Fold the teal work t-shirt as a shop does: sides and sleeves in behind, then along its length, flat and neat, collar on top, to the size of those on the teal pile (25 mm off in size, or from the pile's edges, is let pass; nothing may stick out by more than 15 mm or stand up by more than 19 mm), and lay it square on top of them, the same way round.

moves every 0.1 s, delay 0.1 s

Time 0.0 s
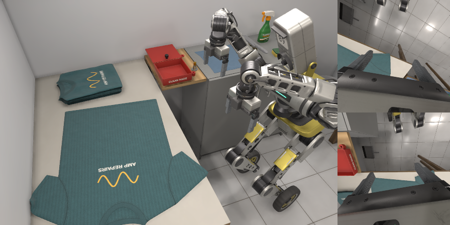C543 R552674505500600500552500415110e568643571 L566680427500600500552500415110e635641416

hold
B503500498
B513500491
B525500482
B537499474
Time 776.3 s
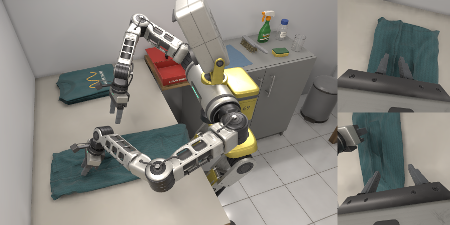C543 R443705460477594475457513589081e467636543 L414728409450586489476499597037e495676365

R525497505503500496500 L536470500504501495509
R525497505503500496500 L540473500504501494500
R524498505503500495504 L543475502504501494511
R524499505503500495500 L544478503504502493500
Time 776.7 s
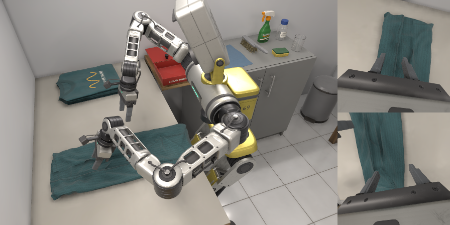C543 R454703462483596479458512590085e468634544 L431714409456590495478495597057e502671356

R524499505503500496500 L545481503504502492511
R523499505503500496500 L547483505503501492500
R522499504502501496503 L548485506503501492511
R519500504502500496500e503495498 L548487507504501491500
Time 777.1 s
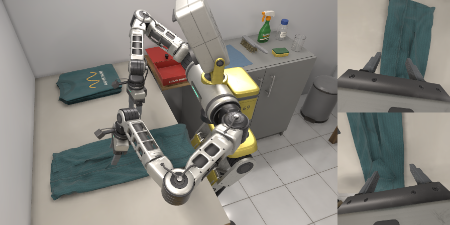C543 R464703464489598483459511591088e469633544 L451706411466594500479492598079e508668350

R517500503502500496500 L548489509504501491511e511491492
R514500503502500497500 L546492510503502491500
R512501503502500498500 L544494511502502491506
R510501502501500498500 L537496510502501492500
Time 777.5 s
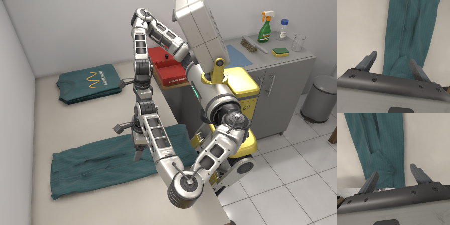C543 R472703466494599486460510591088e470631543 L472701414477597506481490598096e512665347

R508500501501500498503 L529498508502500494503
R505500501 L519499506501500495500
R503500500 L511500504
R501500500 L505500503
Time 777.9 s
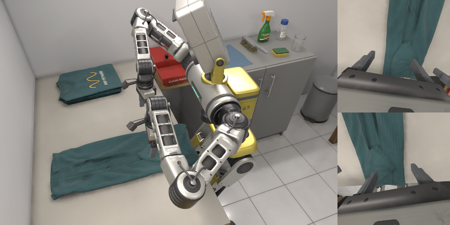C543 R475703466496599488460510591091e470630543 L483700417485599507480490598099e512664347

L502500501
hold
hold
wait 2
B496500500
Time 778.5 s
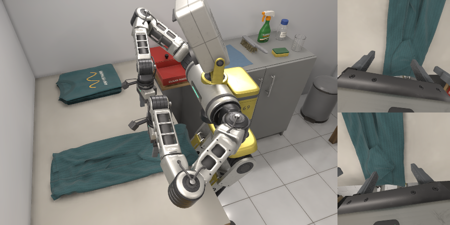C543 R475703466496599487460510591091e470630543 L484701418486599507481490598099e512664347

B487500500
B475500500
R502499500500500500500 L501499500500500500500 B463500500
L501499500 B453500501
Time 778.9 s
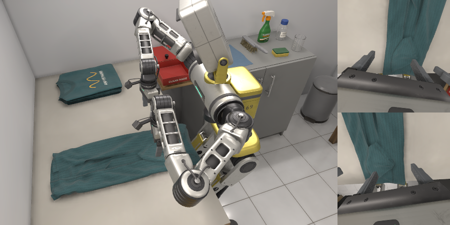C543 R482703468496599487460510591091e480630545 L491701419486599507480490598099e521664349

B445500501
B440500500
R500500501 B438500500
B440500501
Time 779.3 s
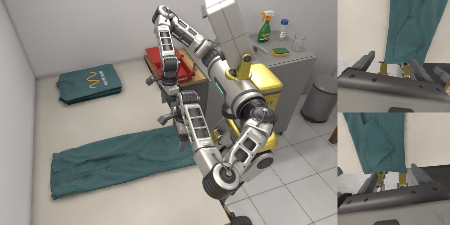C543 R506703474497599487460510591091e505630552 L515700426486599507480490598099e547664356

B444500501
B451500500
B461500500
B473500500
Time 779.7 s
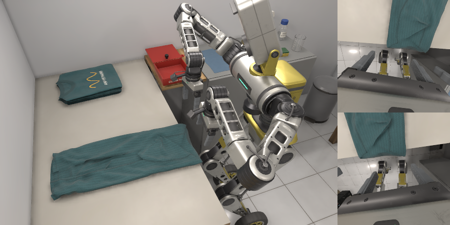C543 R530703481496599487460510591091e526630557 L539700432486599507480490598099e568664361

B485500500
hold
hold
hold
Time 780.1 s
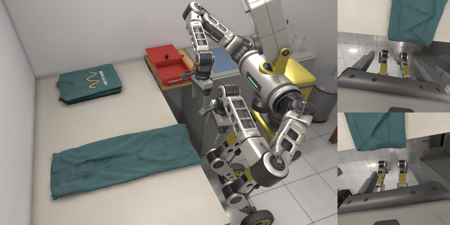C543 R535703482496599487460510591091e530630558 L544700433486599507480490598099e572664362

hold
R501500500
hold
hold
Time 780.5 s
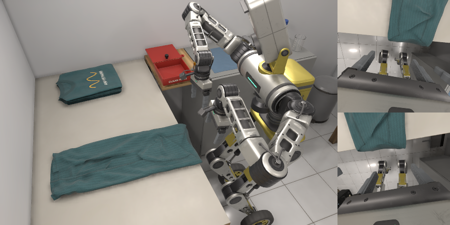C543 R535703482496599487460510591091e529630558 L544700433486599507480490597099e572664362

R499500500499501500500 L500500500501499500500
R499500501499503499500 L500500499502497500500
R498500501498505498500 L499501499503495500500
R496500501496507498497 L499501499505493500497
R495501502494510497500 L499501498507491500500
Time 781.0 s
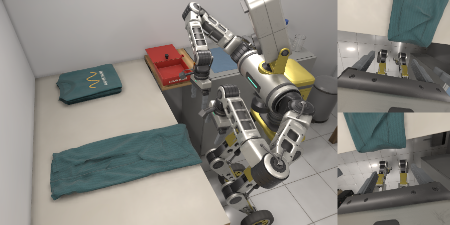C543 R534703482498599485465513593090e530632561 L543701433485598510475486596099e574665360

R494501503493512495500 L499502497509489500500
R493502503492513495500 L498503497510487500500
R493502503492514495500 L498503497510486500496
R493502504492515494500 L499503497510486501500
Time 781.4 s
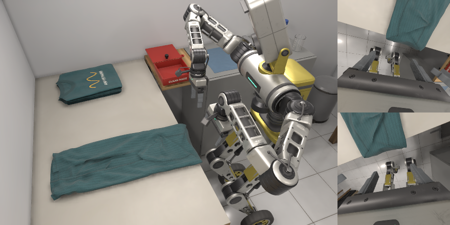C543 R531704483500597474485526595088e532637569 L543702431483596521458474587092e582668356

R493503504491515494497 L499504497511486500500
R493504503491514495500 L499505497512486500500
R493504503491514495500 L499505496511487500497
R493504504491514494500 L499505496511487500500
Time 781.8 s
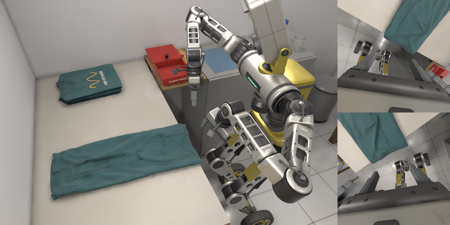C543 R528705485501592461509539592085e536644578 L542704430477592533441460570089e592672352

R493505505490513494500 L499506496512487501500
R493506504490513494500 L499507496512487501500
R494507504490513494497 L500508496512487501495
R494508505489513495500 L500509496512488502500
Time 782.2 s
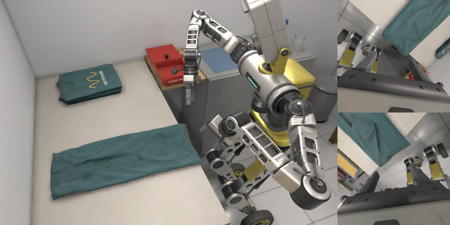C543 R525708487500585447531550581085e542652586 L542706428468584543429449548084e605674349

R494509506488512495500 L500510496513489502500
R494511506488511495500 L500512496513489503500
R494513506487511496496 L501514495513489504495
R495515506486510498500 L502517495514490505500
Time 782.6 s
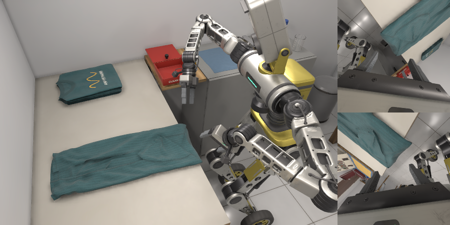C543 R522712489495574433549561563078e551661594 L542711426457573552425439524079e620673348

R496517507485509499500 L502518495513491507497
R498520507485508501500 L503521495512492510500
R499520507486507503500 L504521496510493512500
R500513505491504503500 L504512498506496508500
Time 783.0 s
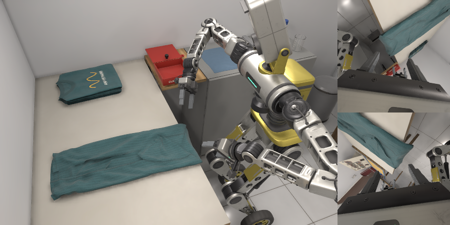C543 R521720492485557419556572541078e561668599 L543720424442557558431427502076e630670349

R499505503497502501497 L502503500
R499500501500500500497
hold
R500500500500500500500
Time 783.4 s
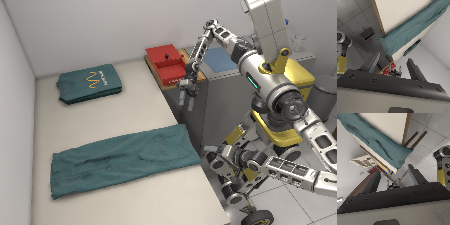C543 R521722493482552416555576535075e562669599 L544722424438552559435424497076e631669349

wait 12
Le500500500
Le500500500
Le500500500
Le490485498
Le487479498
Le485475497
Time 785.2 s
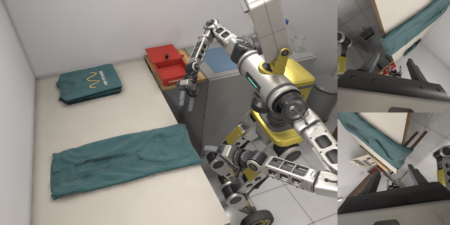C543 R521722493482552416555576535075e562669599 L544722424438552559435424497076e631669349

hold
hold
hold
Re501503500
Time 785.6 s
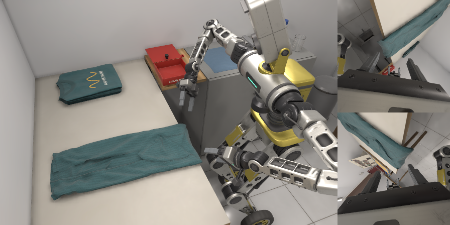C543 R521722493482552416555576535075e562669599 L544722421436552556435424496076e631664349

hold
hold
hold
Re499499499
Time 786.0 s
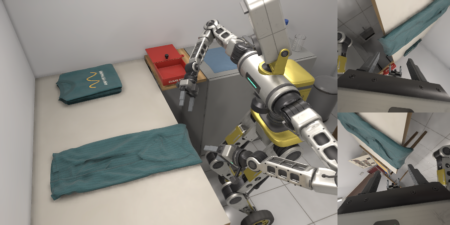C543 R521722493482552416555576535075e562669599 L544722424438552559435424498076e627663348

Re499499499
Re499500499
R500500500e500501499
Re500500499
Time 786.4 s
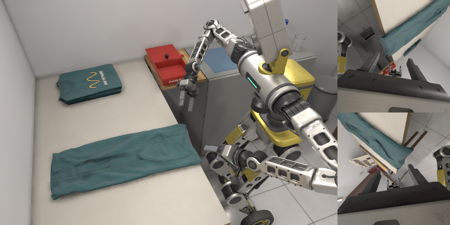C543 R521722493482552416555576535075e562669599 L544722424438552559435424498076e627663348

Re500500499
Re500500499
Re500501500
Re500501500
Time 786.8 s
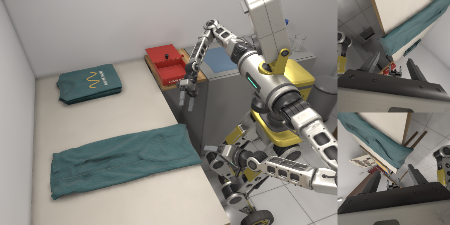C543 R521722493482552416555576535075e562669599 L544722424438552559435424498076e627663348

Re500500499
Re499500499
Re499500499
Re500500499
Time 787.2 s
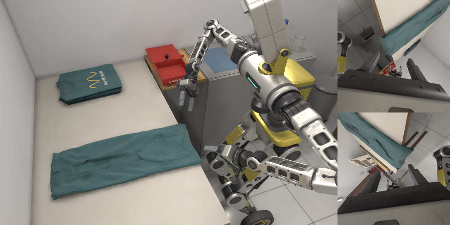C543 R521722493482552416555576535075e562669599 L544722424438552559435424498076e627663348

Re500500499
Re500501500
Re500501500
Re500500499
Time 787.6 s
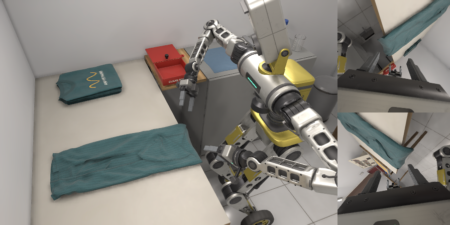C543 R521722493482552416555576535075e562669599 L544722424438552559435424498076e627663348

Re499500499
Re513529502
Re516535502
Re520543502
Re525553501
R501502500499500501500e521541503 L500503499500500502497
